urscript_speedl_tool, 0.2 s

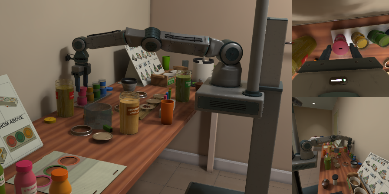R -315 470 1761, 0 100 0, 39 0 92, 60. Base. Camera 569, 1 28 96, 100 -3 0

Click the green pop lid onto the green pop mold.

speedl(in_tool([0.000, 0.000, 0.000, 0.00, 0.00, 0.00]), a=5)
rq_move(116)
set_base([0.000, 0.000, 0.00])
